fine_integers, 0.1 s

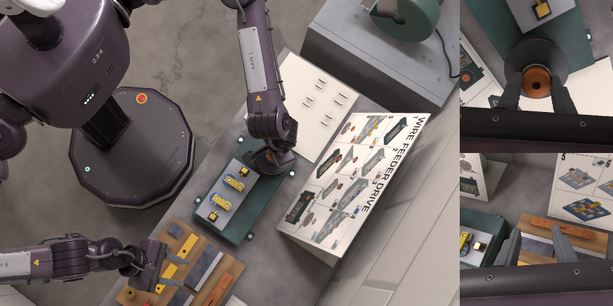R 542 -250 219, 68 25 -69, 35 -94 0, 40. L 562 139 132, 0 0 -100, -86 51 0, 37. Base. Camera 633 -167 1401, -13 18 -97, 82 57 0
54187,-24969,21920,-27211,-4858,-11704,4042,56153,13853,13229,-15490,27324,-58,3689,0,0,0

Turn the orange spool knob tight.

54194,-24957,21914,-27222,-4864,-11702,4042,56087,13875,13195,-10520,29615,36,5189,-6,7,1
